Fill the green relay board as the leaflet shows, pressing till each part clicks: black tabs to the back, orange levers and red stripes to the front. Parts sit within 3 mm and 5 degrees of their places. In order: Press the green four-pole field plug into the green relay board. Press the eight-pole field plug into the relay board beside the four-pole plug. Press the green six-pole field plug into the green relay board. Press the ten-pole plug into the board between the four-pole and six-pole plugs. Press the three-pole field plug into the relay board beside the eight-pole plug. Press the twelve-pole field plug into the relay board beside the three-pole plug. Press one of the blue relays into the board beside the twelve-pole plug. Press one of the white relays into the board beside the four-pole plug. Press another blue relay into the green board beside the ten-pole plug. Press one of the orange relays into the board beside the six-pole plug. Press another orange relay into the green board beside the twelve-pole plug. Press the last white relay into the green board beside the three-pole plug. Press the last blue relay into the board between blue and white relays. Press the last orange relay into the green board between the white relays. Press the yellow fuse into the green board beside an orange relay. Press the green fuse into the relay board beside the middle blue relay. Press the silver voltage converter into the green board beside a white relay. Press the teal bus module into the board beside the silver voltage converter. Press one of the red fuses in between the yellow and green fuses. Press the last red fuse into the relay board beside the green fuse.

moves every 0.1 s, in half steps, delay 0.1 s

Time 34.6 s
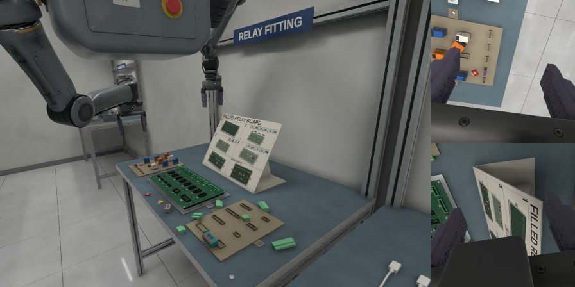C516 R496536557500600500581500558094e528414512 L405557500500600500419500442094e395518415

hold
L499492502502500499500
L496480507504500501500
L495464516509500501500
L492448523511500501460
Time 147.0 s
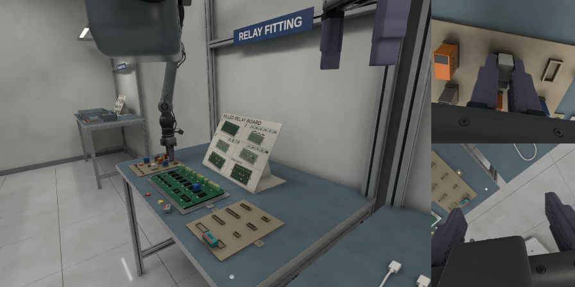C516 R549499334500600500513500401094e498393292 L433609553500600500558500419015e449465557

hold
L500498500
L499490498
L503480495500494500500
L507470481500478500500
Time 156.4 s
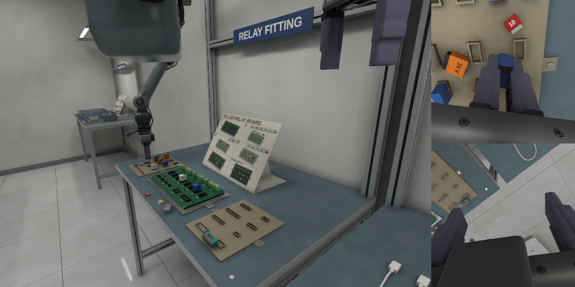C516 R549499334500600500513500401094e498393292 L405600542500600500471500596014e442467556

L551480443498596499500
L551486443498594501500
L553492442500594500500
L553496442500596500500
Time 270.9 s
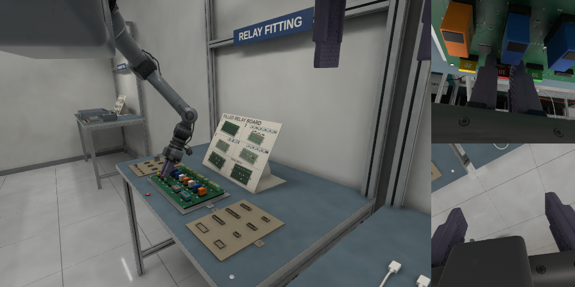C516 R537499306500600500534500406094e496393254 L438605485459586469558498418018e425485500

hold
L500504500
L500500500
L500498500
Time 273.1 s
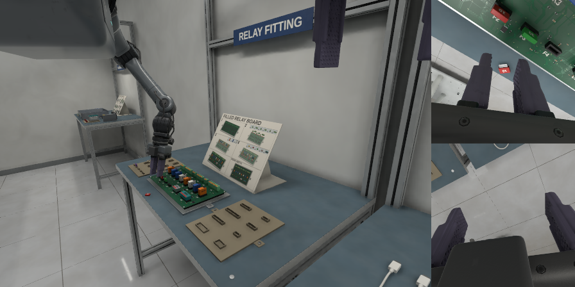C516 R537499306500600500534500406094e496393254 L433598469484598487589509455028e405472504

L471544440523448480500
L480536460514464485500
L488522481508480491500
L494510494
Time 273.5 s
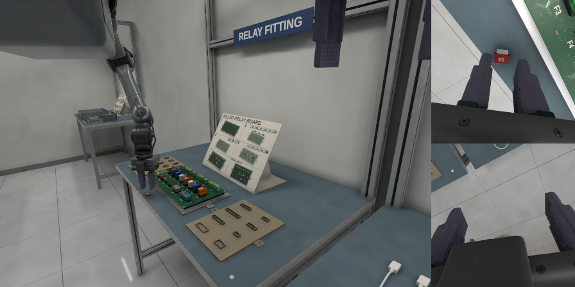C516 R537499306500600500534500406094e496393254 L427606458499600499599501489028e400477502

hold
hold
hold
L500506500
L500514500
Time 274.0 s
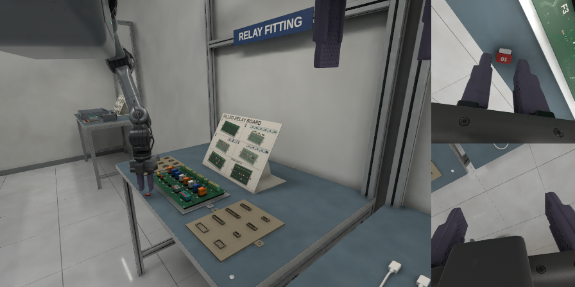C516 R537499306500600500534500406094e496393254 L427607457500600500599500490028e400478501

L500522500
L500524500502500499500
L502520499
L500512500500500500472
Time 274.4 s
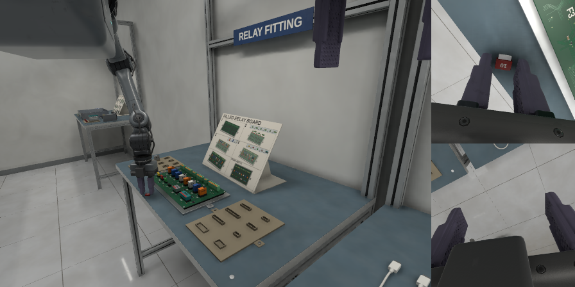C516 R537499306500600500534500406094e496393254 L427611457500600500599500490028e401481500

L500506500
L500502500
hold
hold
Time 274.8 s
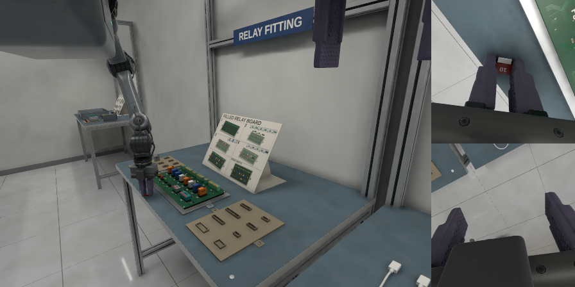C516 R537499306500600500534500406094e496393254 L427613457500600500599500490018e401482500

hold
L500498500
L500492500
L500484500500502500500
L502476499500516500500
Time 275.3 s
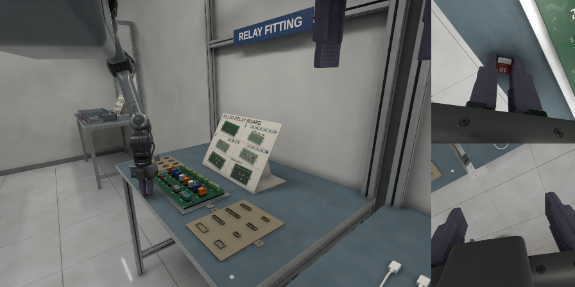C516 R537499306500600500534500406094e496393254 L427612457500600500599500490018e401482500

L502474501500532500500
L502484501500552500500
L504494501500570500500
L506498498500578500500e514498504
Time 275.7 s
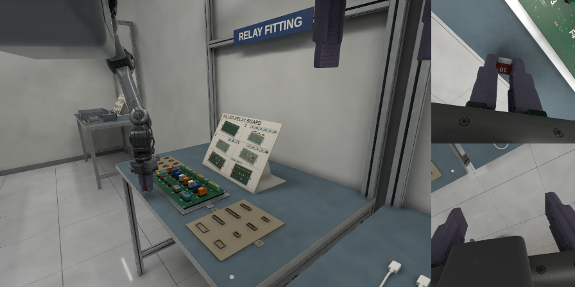C516 R537499306500600500534500406094e496393254 L427607457500600500594500466018e401478501

L506500500500580500500
L507502502500580500500
L504504501500580500500
L504506499500574500500
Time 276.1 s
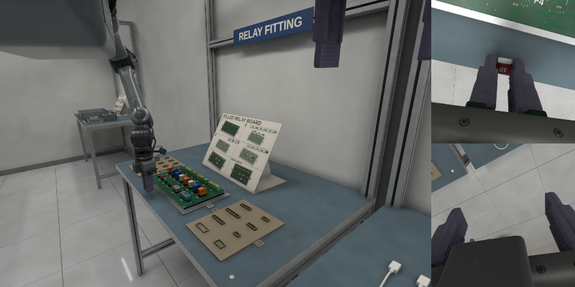C516 R537499306500600500534500406094e496393254 L429607458500600500557500418018e403478502

L506510500500564500500
L504512501500542500500
L500510500500522500500
L500506500500510500500
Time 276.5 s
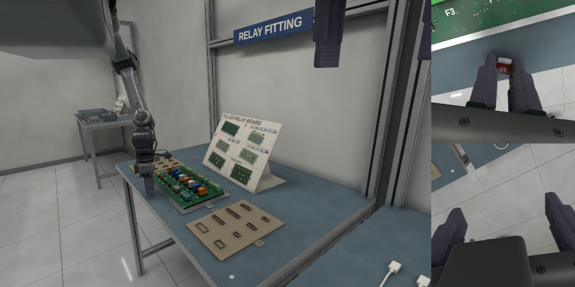C516 R537499306500600500534500406094e496393254 L430609458500600500514500401018e405480502

hold
hold
hold
L500502500
L500506500
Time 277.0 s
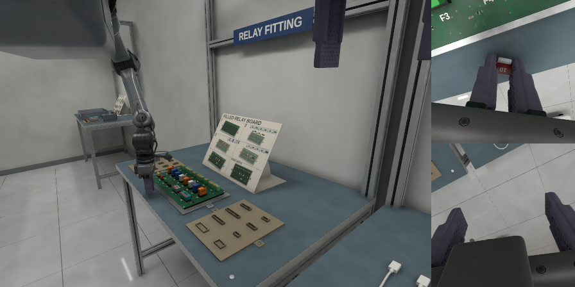C516 R537499306500600500534500406094e496393254 L430610458500600500510500400018e405480501

L500510500
L500512500
L500510500
L500506500500500500510
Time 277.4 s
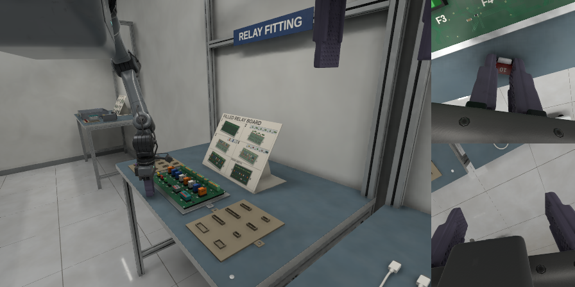C516 R537499306500600500534500406094e496393254 L430612458500600500510500400018e406482501

L500502500500500500507
hold
L500500500
hold
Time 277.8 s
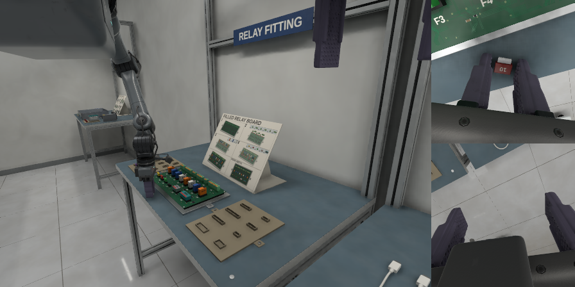C516 R537499306500600500534500406094e496393254 L430613457500600500510500400028e406482501

L500492500
L500482500499500498500
L501470502501500491500
L498466501502500485500
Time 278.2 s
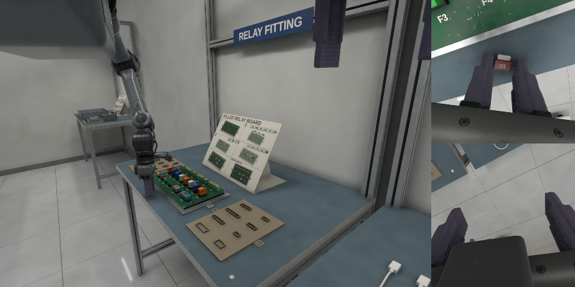C516 R538499306500600500534500406094e496393254 L430610458502600500510500400025e405481501

L497476497501500470503
L499486498504500457500e453492491
L498490499504500451500e451512482
L497496503506500444500e454536472
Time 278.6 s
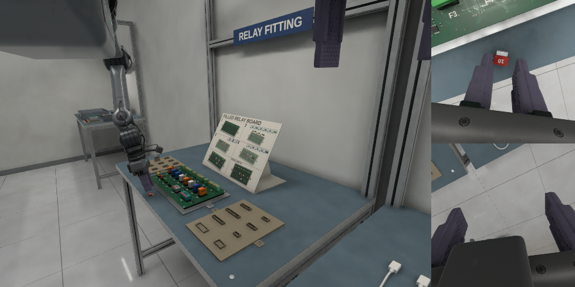C516 R537499306500600500534500406094e496393254 L430605457526597502510500400025e397476501

L497500505508500437500
L494500502508500431500
L496500499507500427500
L494498495507500435500e456592411
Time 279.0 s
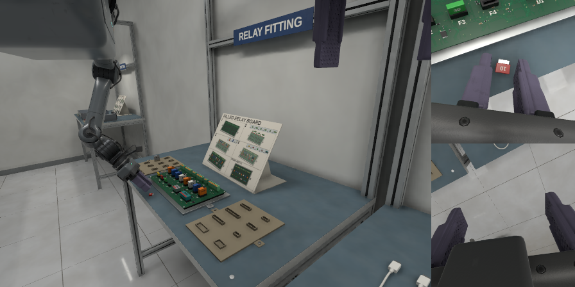C516 R537499306500600500534500406094e496393254 L429605458568573506510500400028e389488493

L494498494504500453500
L493500498503500474500e471536446
L500500500
hold
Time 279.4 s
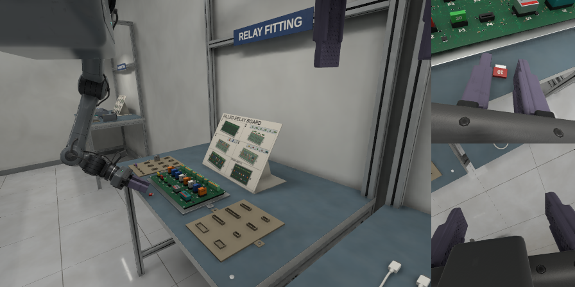C516 R537499306500600500534500406094e496393254 L428604457586550508509500400028e381502478

hold
L502502499
L504506501
L507512502
L511518501e492508486
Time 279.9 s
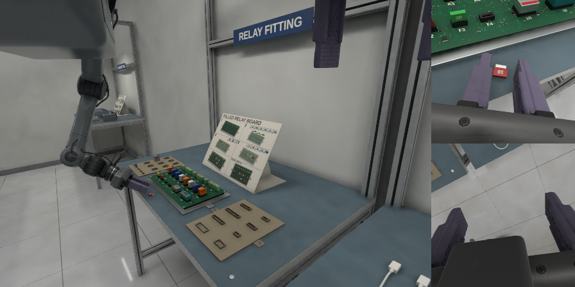C516 R537499306500600500534500406094e496393254 L428605457586550508509500400028e381503477

L513522500e486510481
L508518500e492508486
L506510500500500500472e495506491
L502504501e496502495
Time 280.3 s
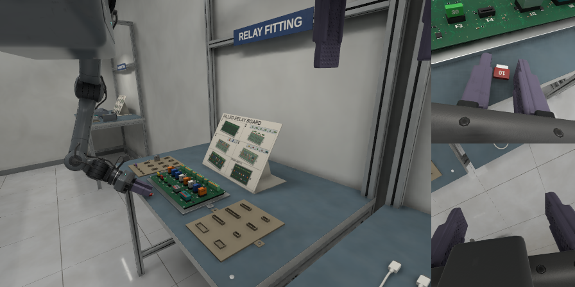C516 R537499306500600500534500406094e496393254 L431609458586550508509500400028e379505474

hold
hold
hold
hold
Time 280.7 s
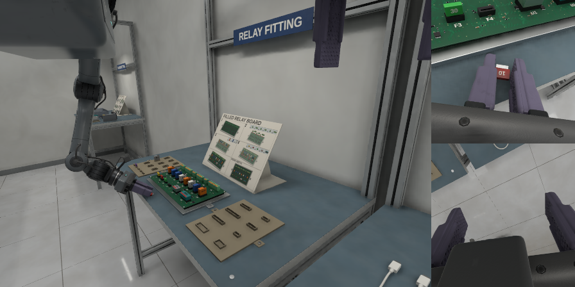C516 R537499306500600500534500406094e496393254 L431610458586550508509500400018e379505473

hold
L500492500
L502482501499500502500
L508470506492498515500
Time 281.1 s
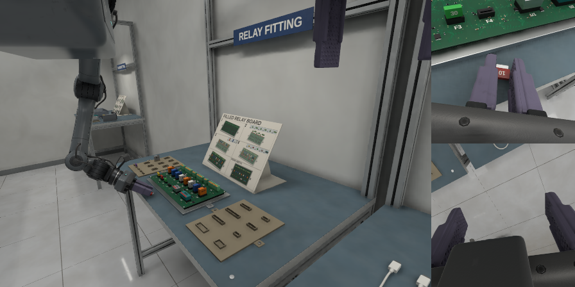C516 R537499306500600500534500406094e496393254 L431609458586550508510500400018e379505474

L517460509482498529500
L526462515472496546500
L532470515466494559500
L531478512466492560500
